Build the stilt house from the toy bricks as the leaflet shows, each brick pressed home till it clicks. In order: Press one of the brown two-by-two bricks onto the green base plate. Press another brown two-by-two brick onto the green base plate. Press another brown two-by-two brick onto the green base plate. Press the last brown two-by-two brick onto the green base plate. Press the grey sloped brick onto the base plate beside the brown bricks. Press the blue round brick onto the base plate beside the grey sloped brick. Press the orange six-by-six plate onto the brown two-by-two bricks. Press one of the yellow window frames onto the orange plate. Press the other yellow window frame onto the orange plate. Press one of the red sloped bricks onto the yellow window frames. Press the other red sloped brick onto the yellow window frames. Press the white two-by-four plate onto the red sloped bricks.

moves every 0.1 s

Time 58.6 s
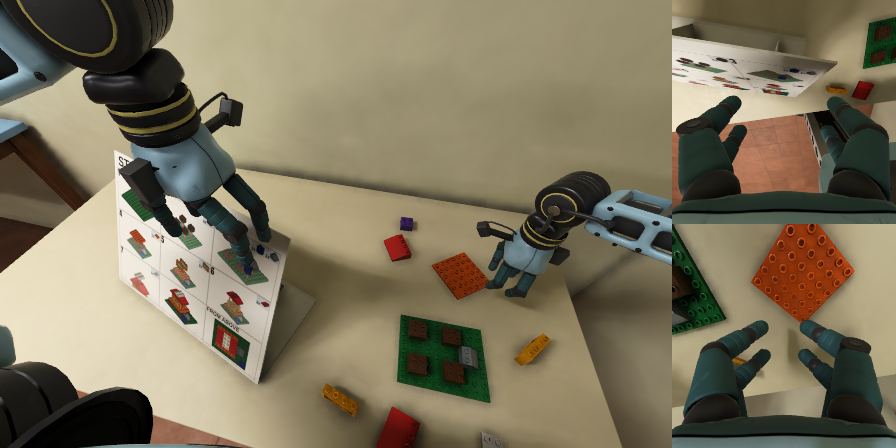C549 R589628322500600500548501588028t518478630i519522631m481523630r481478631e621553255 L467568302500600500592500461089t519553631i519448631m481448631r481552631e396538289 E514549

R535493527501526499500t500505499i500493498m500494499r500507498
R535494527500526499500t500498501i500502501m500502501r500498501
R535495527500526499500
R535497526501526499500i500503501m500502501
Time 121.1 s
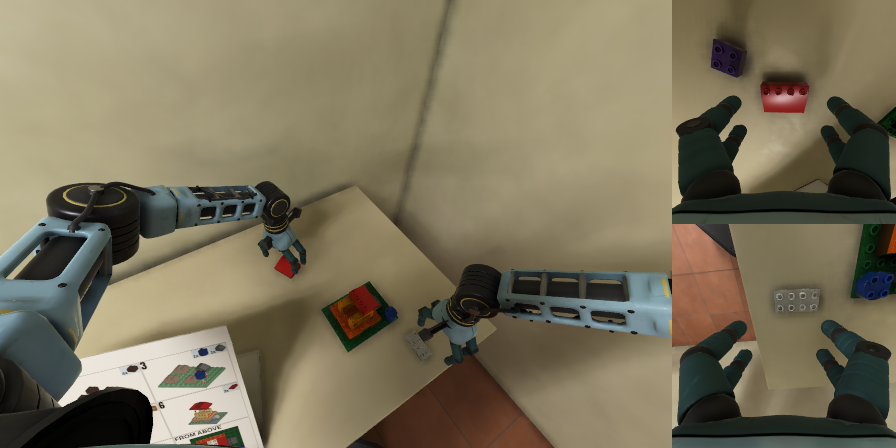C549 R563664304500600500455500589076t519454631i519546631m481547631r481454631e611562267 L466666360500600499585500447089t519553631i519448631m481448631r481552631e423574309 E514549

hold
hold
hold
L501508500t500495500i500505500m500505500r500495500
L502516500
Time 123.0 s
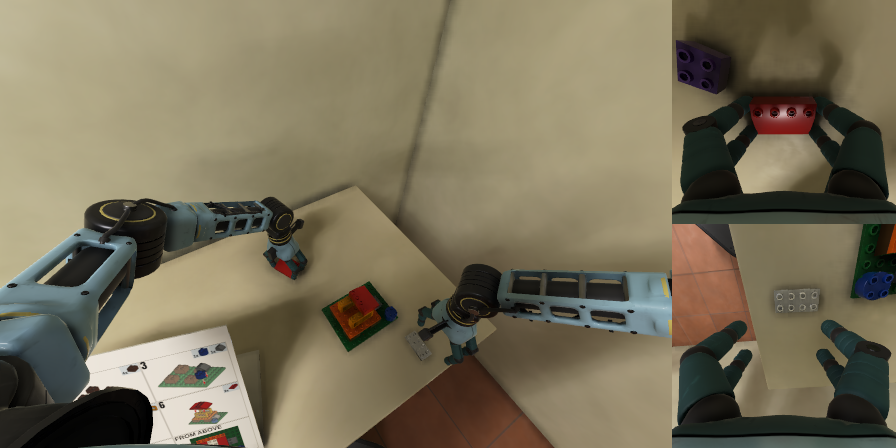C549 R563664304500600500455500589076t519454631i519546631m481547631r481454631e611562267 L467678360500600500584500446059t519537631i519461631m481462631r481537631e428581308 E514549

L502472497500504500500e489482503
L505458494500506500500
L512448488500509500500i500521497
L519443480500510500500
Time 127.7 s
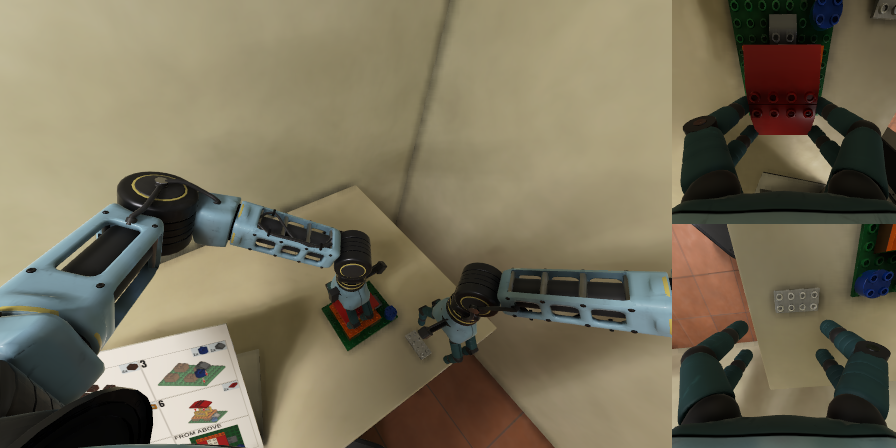C549 R562663304500600500460500591070t519457631i519544631m481544631r481456631e611561267 L510660320500600500553500415057t519535630i519462631m481462631r481536631e441573314 E514549

R493500499500534500500t500513500i500487500m500488500r500512500 Lt500501500i500499500m500499500r500501500
R492500499500538500500t500512500i500488500m500488500r500512500 L499498500t500503500i500497500m500497500r500503500
R491500498500540500500t500512500i500488500m500488500r500512500 L499491499t500504500i500495500m500495500r500504500
R491500497500540500500t500512500i500488500m500488500r500512500 L498481499t500510500i500491500m500491500r500509500
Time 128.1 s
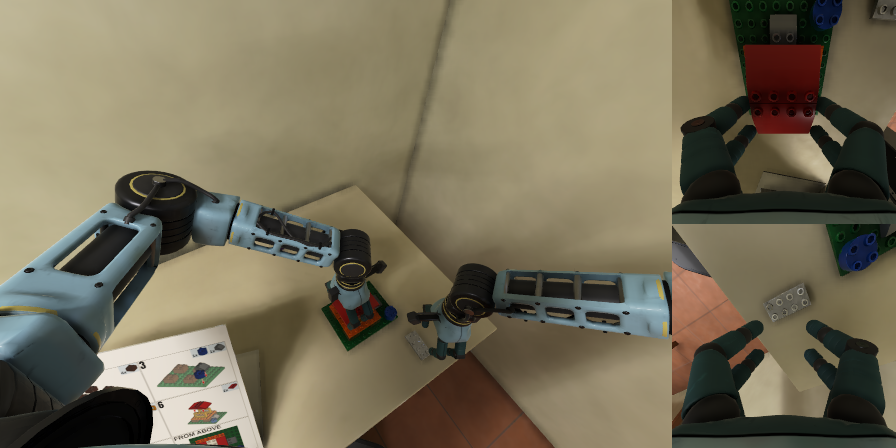C549 R560663304500600500500500600040t519473631i519529631m481530631r481470631e610563267 L510659319500600500552500415065t519539630i519458631m481459631r481540631e441573313 E514549

R492500497500540500500t500511500i500488500m500488500r500512500e496504503 L491469500t500509501i500493500m500493500e487482502
R492500497500540500500t500504500i500495500m500493500r500505500 L480463503t500505501i500497500m500496500r500506500e476476501
R492500498500539500500t500503500i500495500m500494500r500505500 L462469507r500502500
R491500498500539500500t500502500i500497499m500496499r500504499 L446480510
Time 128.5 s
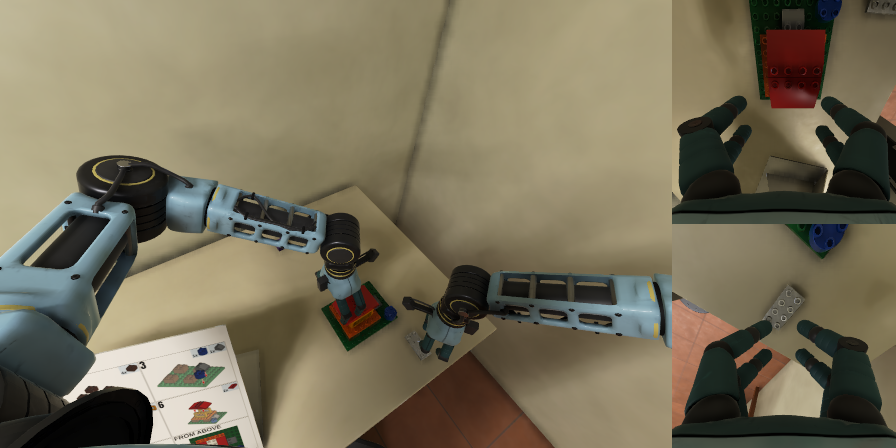C549 R558664303500600500543500590024t519481631i519521631m481521631r481479631e610565268 L503649321500600501553500415076t519546631i519453631m481453631r481546631e434567314 E514549

R491500498500539500500t500508498i500487496m500487496r500513496 L434492512
R491501498500540500500t500503500i500495499m500494499r500505499 L429499513
R493502498500540500500t500508497i500488496m500487496r500513496 L428506513e446494475
R494503498500538500500t500496501i500504502m500505502r500496502 L429512513e451495473
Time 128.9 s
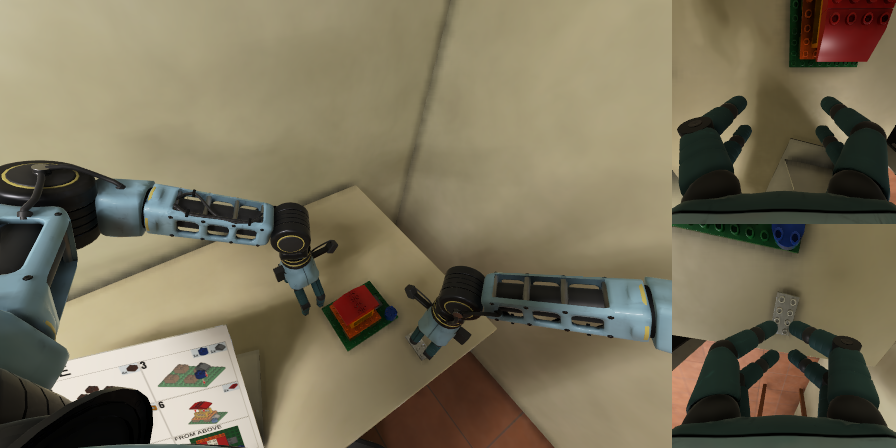C549 R555664303500600500577500564007t519487629i519511628m481510629r481489629e610567268 L481649325501600500552500415076t519546631i519454631m481453631r481546631e415564307 E514549

R496502499500528500500t500496501m500506502 L434522512
L441531510
L456536507
R500500499 L472536504
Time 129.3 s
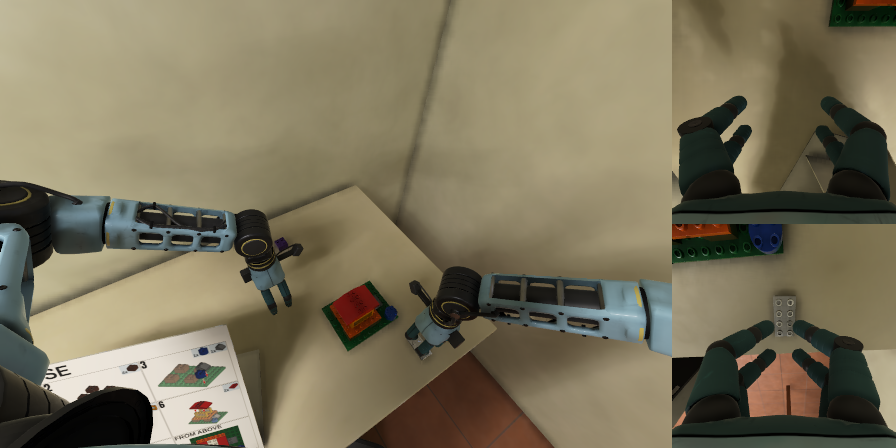C549 R555665303500600500588500548019t519482631i519517631m481517631r481482631e609569268 L464658328501600500552500415076t519546631i519454631m481453631r481546631e404565300 E514549

L486526502
L494515500
hold
hold
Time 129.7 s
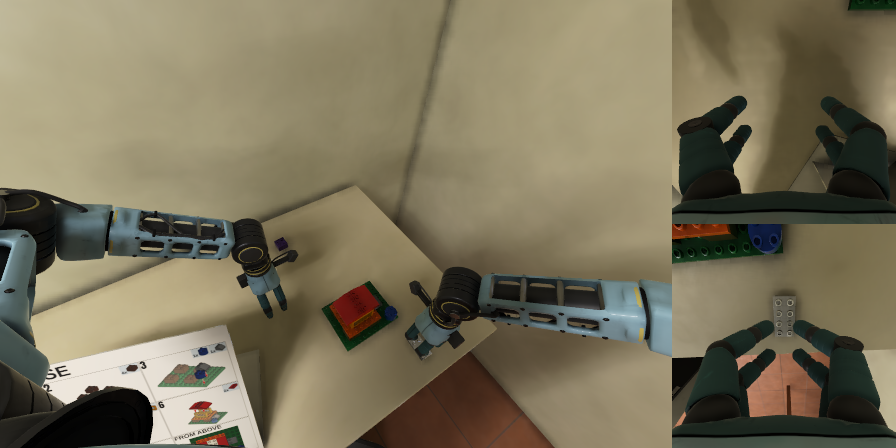C549 R555665303500600500588500548019t519482631i519517631m481518631r481482631e609569268 L461664329500600500552500415076t519546631i519454631m481453631r481546631e404567299 E514549

hold
hold
R501508499
R501517499
R501525499
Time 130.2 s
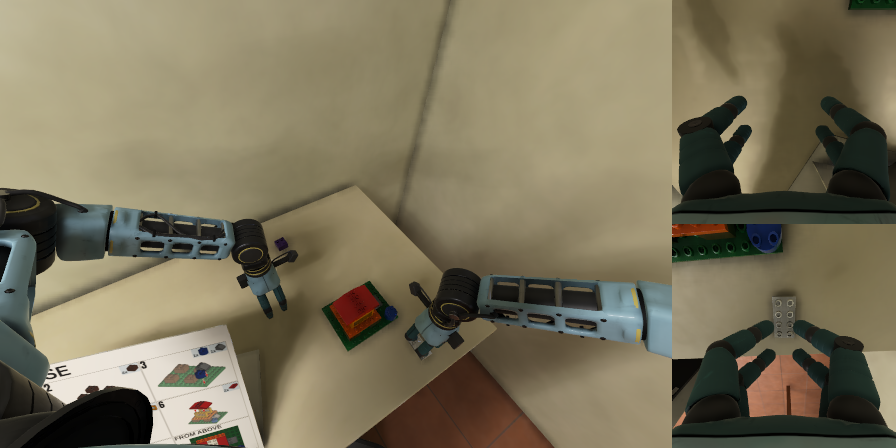C549 R555667303500600500588500548019t519482631i519517631m481518631r481482631e609570268 L461664329500600500552500415076t519546631i519454631m481453631r481546631e404567299 E514549

R500527499
R500524499
R500518499
R500511498
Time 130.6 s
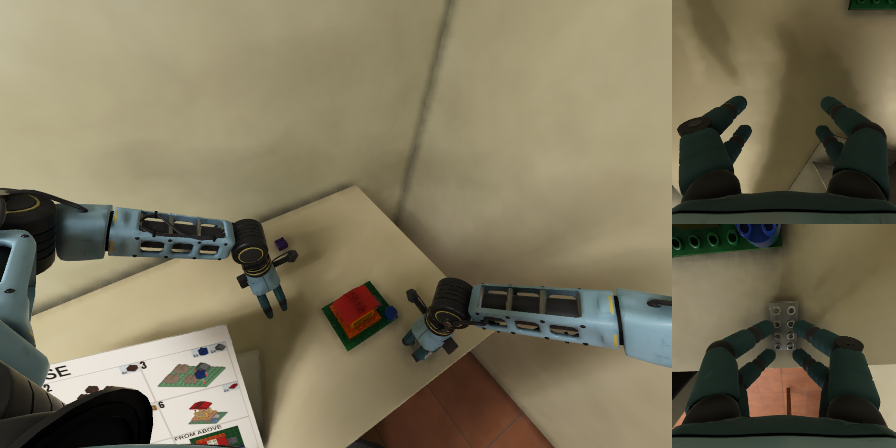C549 R555675303500600499588501548019t519482631i519517631m481518631r481482631e606574269 L461664329500600500552500415076t519546631i519454631m481453631r481546631e404567299 E514549

hold
hold
hold
Rt500504500m500495500r500505500
hold
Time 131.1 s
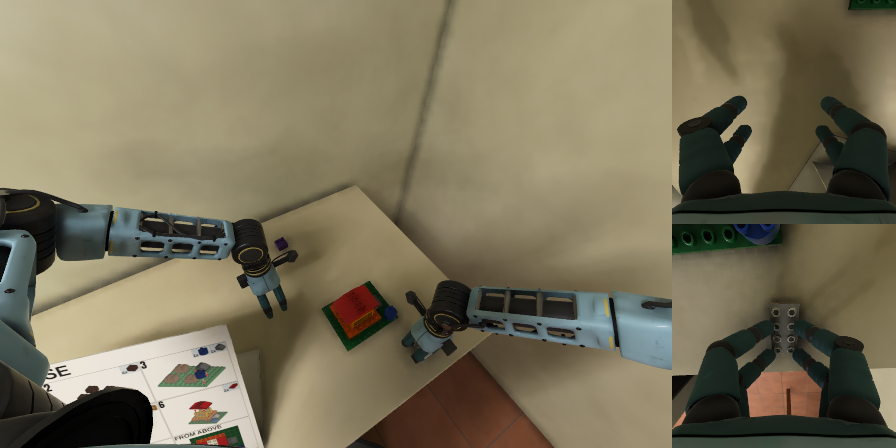C549 R555676303500600500588500548018t519483631i519518631m481517631r481483631e606575269 L461664329500600500552500415076t519546631i519454631m481453631r481546631e404567299 E514549

Rt500504500m500499500r500505500
Rt500502499i500494498m500494498r500505498
Rt500504498i500490497m500490496r500508497
Rt500505498i500489497m500488496r500509497
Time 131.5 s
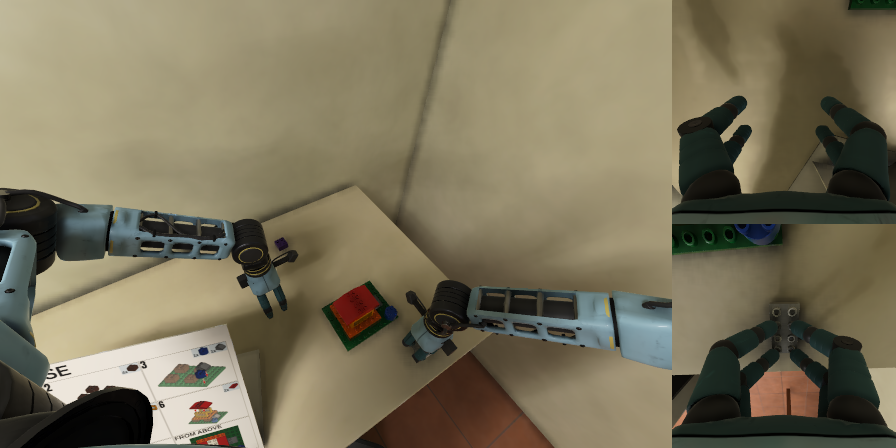C549 R555676303500600500588500548010t519487630i519513629m481513630r481488630e606575269 L461664329500600500552500415076t519546631i519454631m481453631r481546631e404567299 E514549

Ri500492498m500491497r500508497
Rt500504499i500493498m500492497r500508497
Ri500492497m500491496r500509496
Rt500505498i500491497m500490496r500510496
Rt500506498i500490496m500488495r500512495
R500497499t500507497i500488495m500487494r500513494
R500488499t500508497i500487495m500486494r500514494
R498474500500499500500i500486494m500485493r500515493
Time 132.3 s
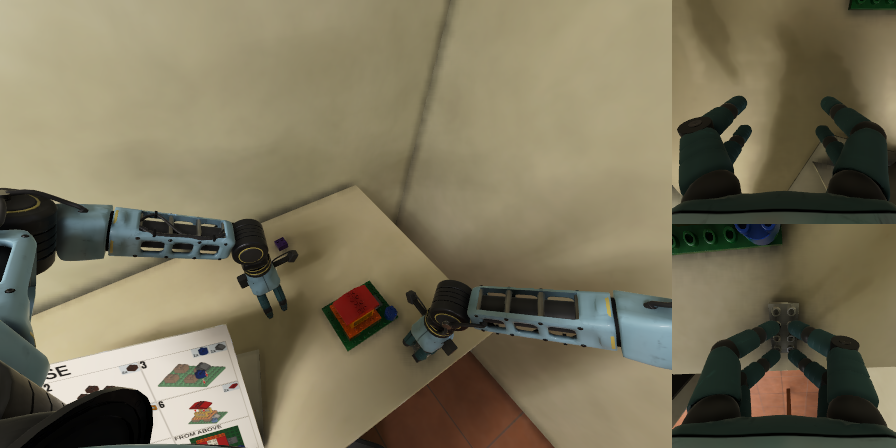C549 R555675302500600500588500548008t519488630i519512630m481512630r481488630e606574268 L461664329500600500552500415076t519546631i519454631m481453631r481546631e404567299 E514549

R496461501t500509496i500485493m500483492r500517492e506477501
R490451504500498500500t500510496i500484493m500482492r500518492
R483445507t500511495i500482492m500481491r500519491
R472447513500498500500t500512495i500481491m500480490r500520490
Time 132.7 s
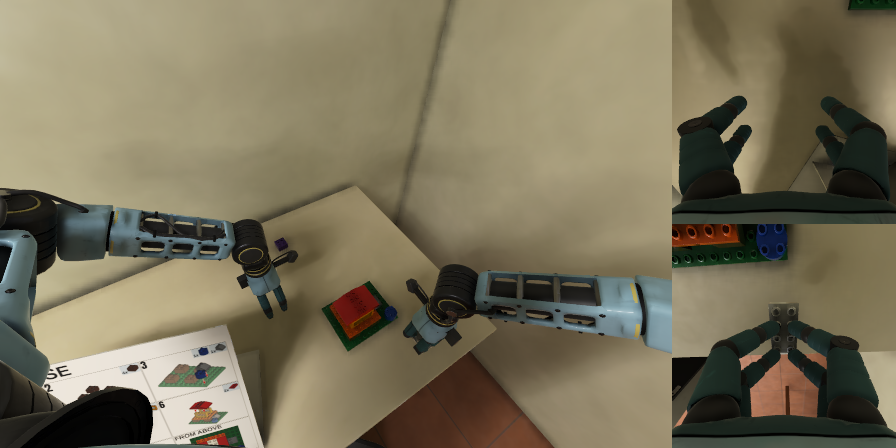C549 R552661304500600500587500549008t519488630i519512630m481512630r481488630e608567269 L461664329500600500553500415076t519546631i519454631m481453631r481546631e404567299 E514549

R461454518i500480490m500479489r500521489
R451464522500498500500t500513494i500479489m500478488r500522488
R444475525500498500500
R441485526500498500500
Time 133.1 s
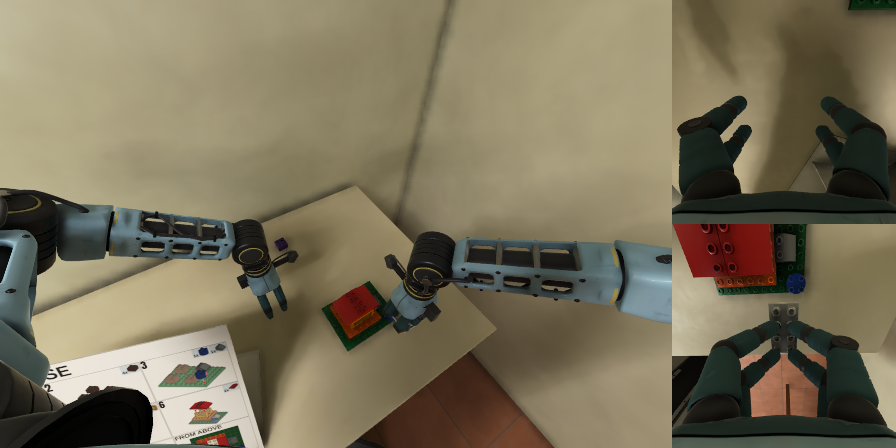C549 R538649310500600500586500551008t519488630i519512630m481512630r481488630e600563276 L461664329500600500553500415076t519546631i519454631m481453631r481546631e404567299 E514549

R440493527500498500500
R446500524500498500500
R456508519
R470511512501499501500
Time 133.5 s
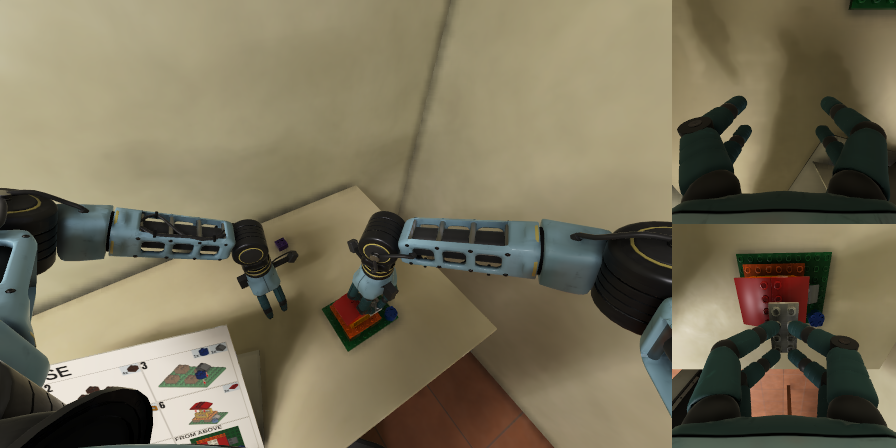C549 R521648318501600499585500553008t519488630i519512630m481512630r481488630e583566284 L461664329500600500552500415076t519546631i519454631m481453631r481546631e404567299 E514549

R484509506
hold
hold
hold
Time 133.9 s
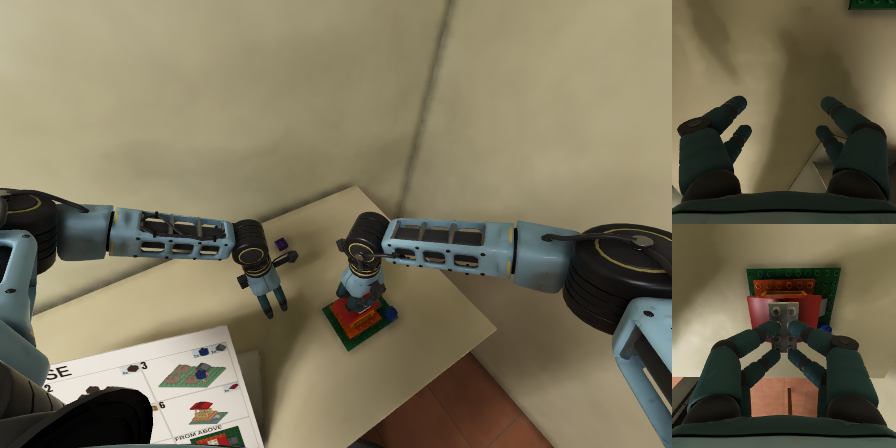C549 R517650320500600500585500553008t519488630i519512630m481512630r481488630e579568285 L461664329500600500552500415076t519546631i519454631m481453631r481546631e404567299 E514549

hold
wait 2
R502499499
hold
hold
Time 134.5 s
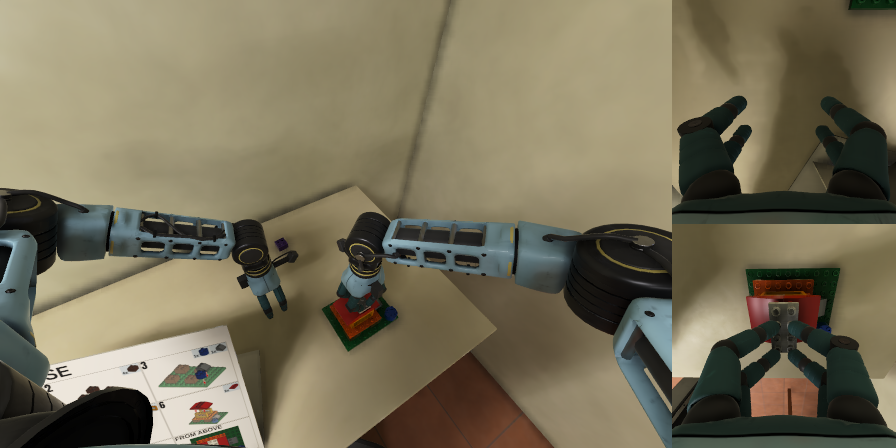C549 R517650320500600500585500553008t519488630i519512630m481512630r481488630e579568285 L461664329500600500552500415076t519546631i519454631m481453631r481546631e404567299 E514549

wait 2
R500503500
R499505500
R499506500
R500504499
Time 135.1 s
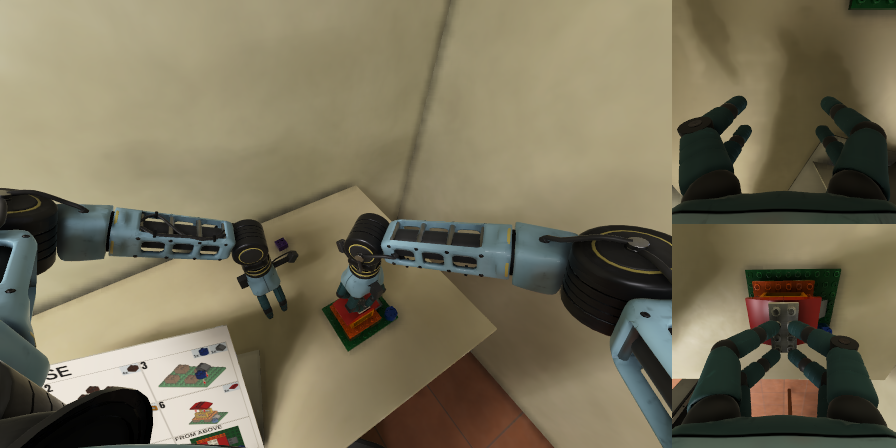C549 R517651321500600500585500553008t519488630i519512630m481512630r481488630e579568285 L461664329500600500552500415076t519546631i519454631m481453631r481546631e404567299 E514549

R501503499
R501502499
R501503499
R500503499
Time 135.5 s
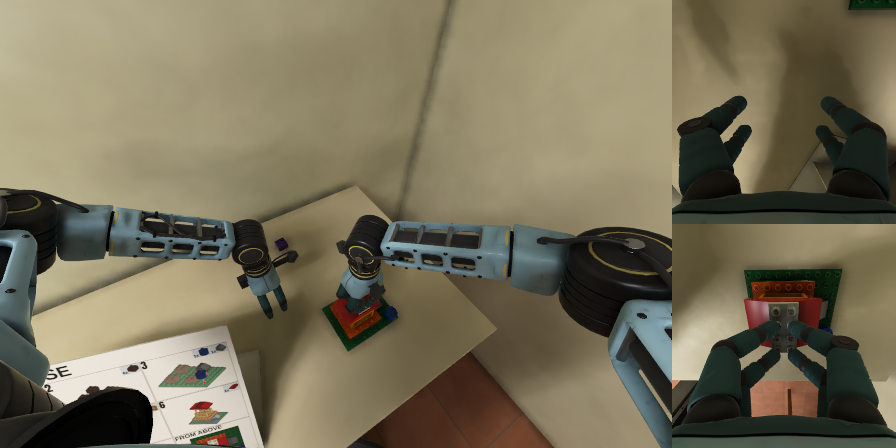C549 R517652321500600500585500553008t519488630i519512630m481512630r481488630e578569285 L461664329500600500552500415076t519546631i519454631m481453631r481546631e404567299 E514549

hold
hold
hold
R500500499
R500497499
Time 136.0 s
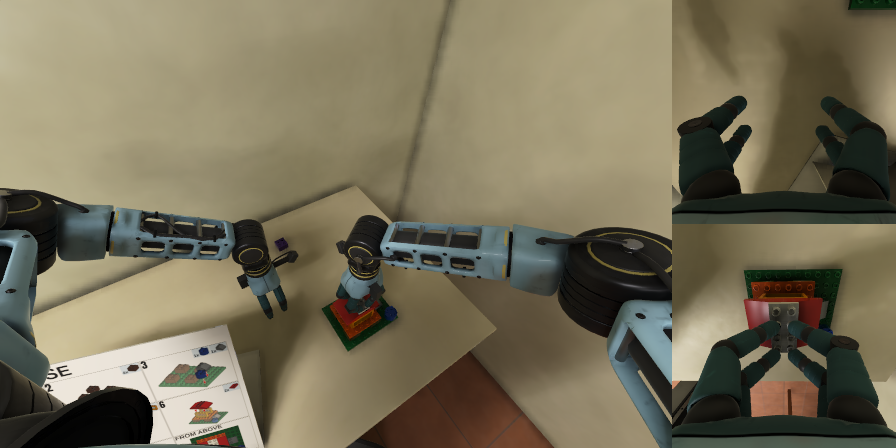C549 R517652321500600500585500553008t519488630i519512630m481512630r481488630e578569285 L461664329500600500552500415076t519546631i519454631m481453631r481546631e404567299 E514549

hold
R501497498
hold
R501500498
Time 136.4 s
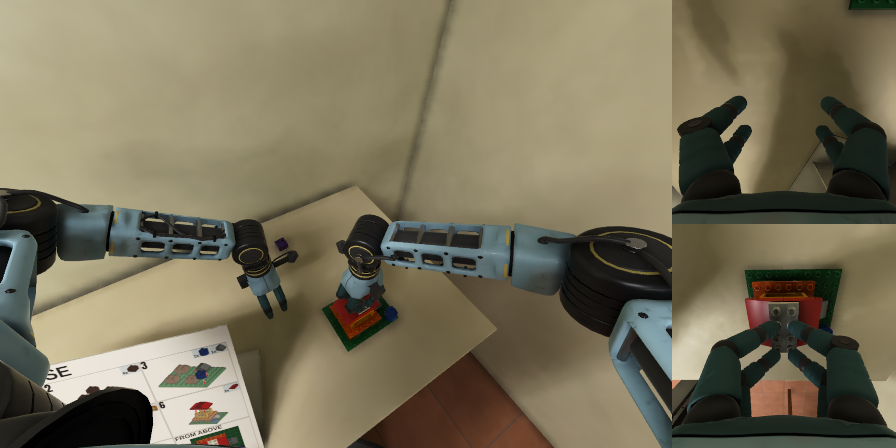C549 R517652321500600500585500553008t519488630i519512630m481512630r481488630e579569285 L461664329500600500552500415076t519546631i519454631m481453631r481546631e404567299 E514549

R501501499
R501502499
R501503499
R500503499
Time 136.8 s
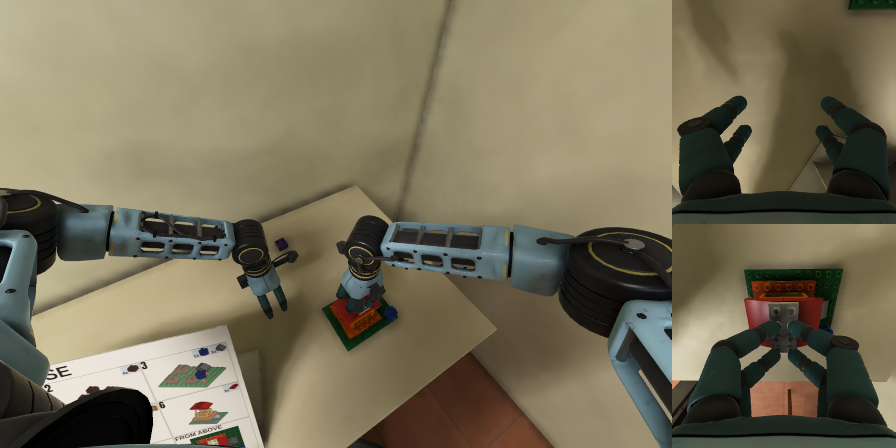C549 R517653321500600500585500553008t519488630i519512630m481512630r481488630e578569285 L461664329500600500552500415076t519546631i519454631m481453631r481546631e404567299 E514549

hold
hold
hold
R501505499
R501507499499499499500
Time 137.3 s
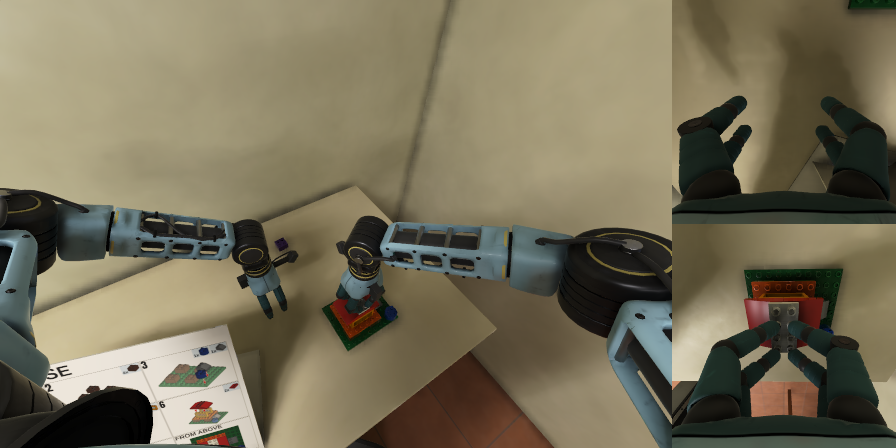C549 R517653321500600500585500553008t519488630i519512630m481512630r481488630e578569285 L461664329500600500552500415076t519546631i519454631m481453631r481546631e404567299 E514549

R501510499
R501512499
R501513499498500499500
R501511499
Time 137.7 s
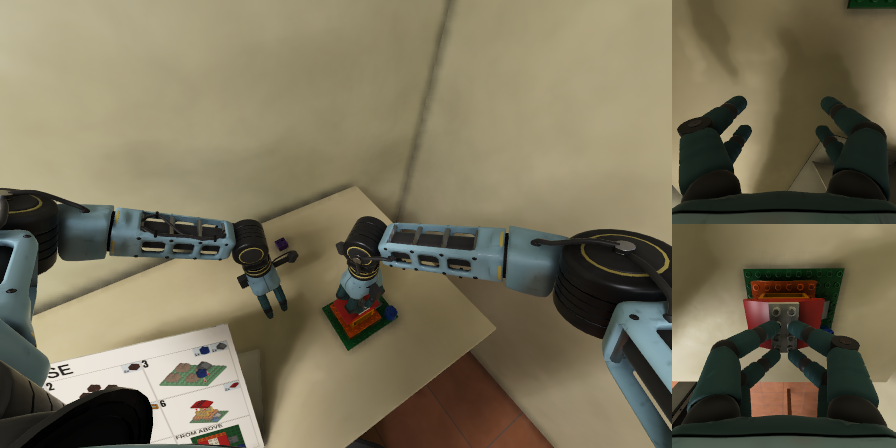C549 R517654322501600499584500554008t519488629i519512630m481512630r481488630e577570286 L461664329500600500552500415076t519546631i519454631m481453631r481546631e404568300 E514549

R501511499499500500500
R501510499501500501500
R501507499
R501504499
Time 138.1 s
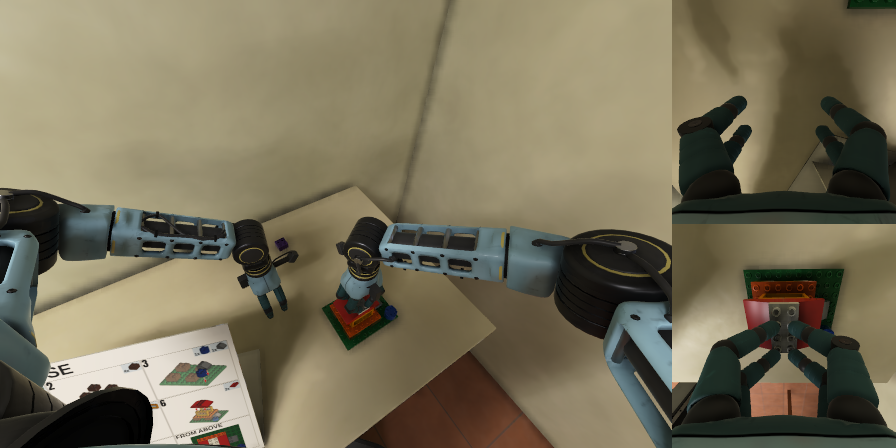C549 R517654322500600500585500553008t519488629i519512630m481512630r481488630e578570286 L461664330500600500552500415076t519546631i519454631m481453631r481546631e404568300 E514549

R501503499
hold
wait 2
R501501499t500510496i500482492m500481491r500519491
R501500499t500496500i500499498m500498498r500502498
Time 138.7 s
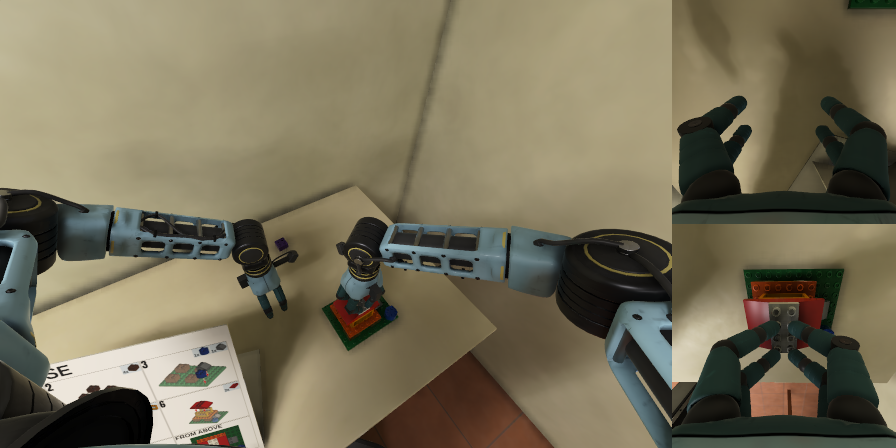C549 R517654321500600500584500553008t519488629i519512630m481512630r481488630e578570285 L461664329500600500552500415076t519546631i519454631m481453631r481546631e404567299 E514549

Rt500480501i500518501m500518501r500481501
R501499499t500475502i500526502m500526501r500474501
R500492499t500477501i500525502m500526501r500471501
R501483497t500489500m500515500r500484500
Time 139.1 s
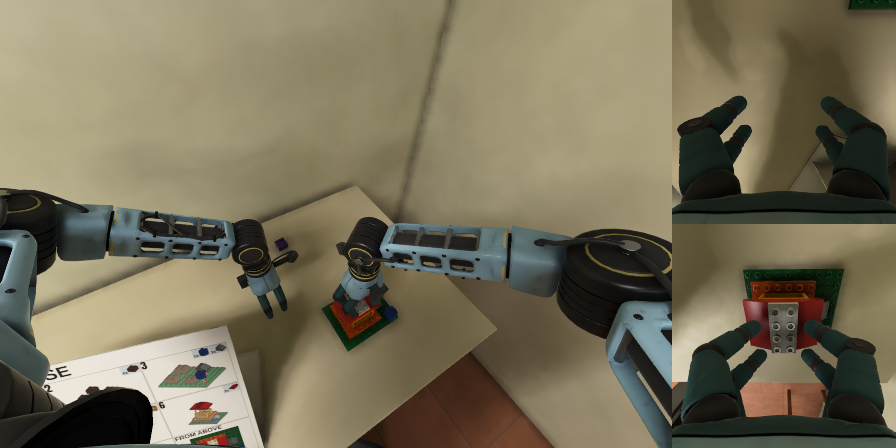C549 R517653321500600500584500554050t519466631i519532631m481532631r481467631e578569284 L461664329500600500552500415076t519546631i519454631m481453631r481546631e404567299 E514549

R503472493i500506500m500506500r500494500
R506464486
R511460477r500501500
R515461468e527474493
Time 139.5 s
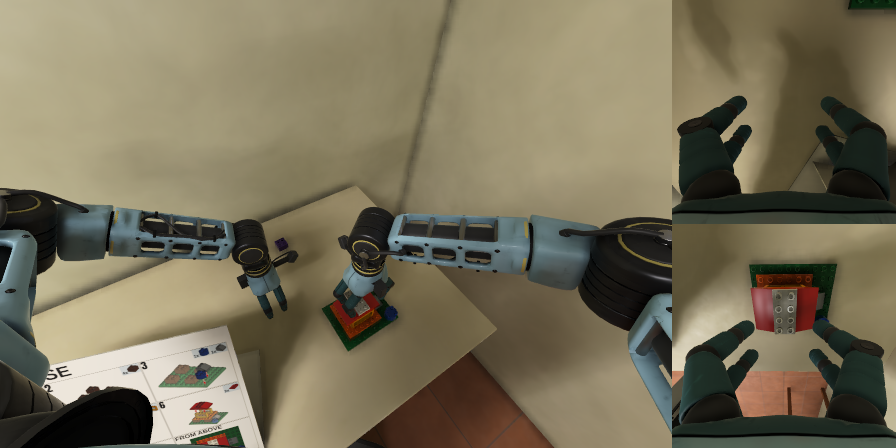C549 R518643318500600501584500554060t519462631i519538631m481538631r481461631e583564284 L461664329500600500552500415076t519546631i519454631m481453631r481546631e404567299 E514549

R516468466
R515477469
R510487478
hold
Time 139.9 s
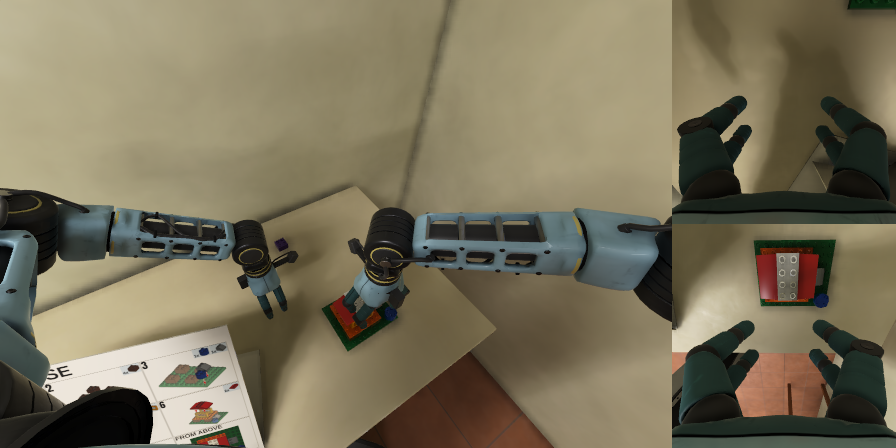C549 R522635308500600501584500554060t519462631i519538631m481538631r481462631e591558282 L461664329500600500553500415076t519546631i519454631m481453631r481546631e404568299 E514549

hold
hold
hold
hold
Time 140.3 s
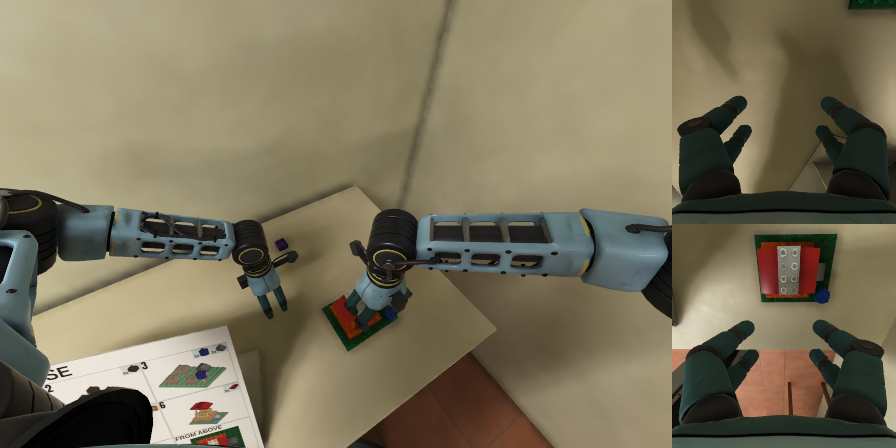C549 R523635307500600500584500554060t519462631i519538631m481538631r481462631e592558281 L461664329500600500552500415076t519546631i519454631m481453631r481546631e404567299 E514549

hold
hold
R501500499
hold
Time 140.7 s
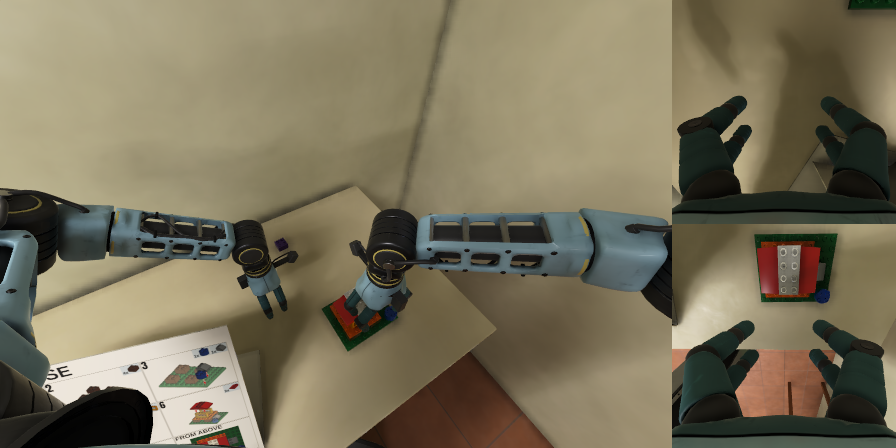C549 R523635307500600500584500554060t519462631i519538631m481538631r481462631e592558281 L461664329500600500552500415076t519546631i519454631m481453631r481546631e404568299 E514549

hold
hold
hold
hold
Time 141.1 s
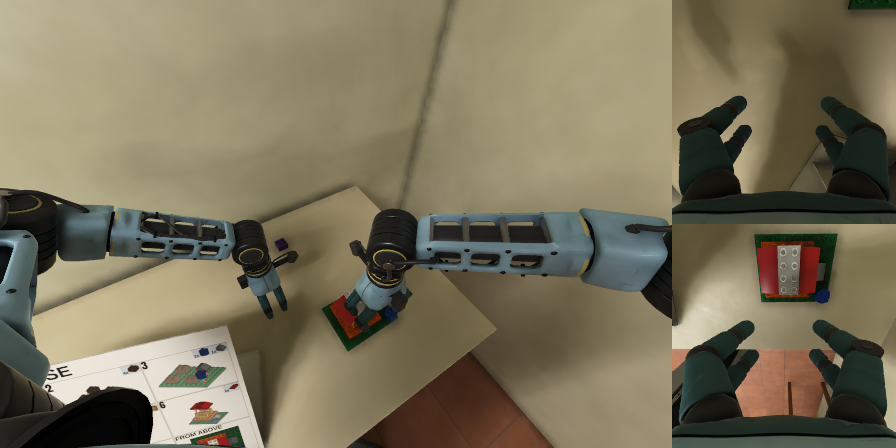C549 R523635307500600500584500554060t519462631i519538631m481538631r481462631e592558281 L461664329500600500553500415076t519546631i519454631m481453631r481546631e404568299 E514549

done
